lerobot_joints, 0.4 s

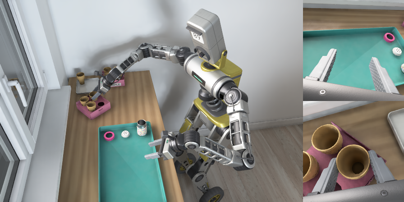R joints 63 66 -72 93 -139 57 61, 579 -431 74, 66 -26 -71, -36 -93 0, 53. L joints 40 52 -16 107 -101 70 -11, 534 239 222, 62 -55 -56, -66 -75 0, 60. Torso joints 407. Base. Camera 881 898 1147, -36 -67 -65, -88 48 0
{"right_j1.pos": 63.4, "right_j2.pos": 65.9, "right_j3.pos": -71.8, "right_j4.pos": 93.3, "right_j5.pos": -139.4, "right_j6.pos": 57.1, "right_j7.pos": 60.9, "right_grip.pos": 48, "left_j1.pos": 40.2, "left_j2.pos": 52.0, "left_j3.pos": -16.0, "left_j4.pos": 107.1, "left_j5.pos": -101.1, "left_j6.pos": 69.9, "left_j7.pos": -11.1, "left_grip.pos": 55, "t1.pos": 406.7, "forward.pos": 0.0, "left.pos": 0.0, "turn_left.pos": 0.0}

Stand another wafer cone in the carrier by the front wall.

{"right_j1.pos": 63.3, "right_j2.pos": 65.9, "right_j3.pos": -71.8, "right_j4.pos": 93.2, "right_j5.pos": -139.4, "right_j6.pos": 57.1, "right_j7.pos": 61.0, "right_grip.pos": 59, "left_j1.pos": 40.3, "left_j2.pos": 52.0, "left_j3.pos": -16.0, "left_j4.pos": 107.1, "left_j5.pos": -101.1, "left_j6.pos": 69.9, "left_j7.pos": -11.1, "left_grip.pos": 55, "t1.pos": 406.7, "forward.pos": -0.3, "left.pos": 0.0, "turn_left.pos": 0.0}
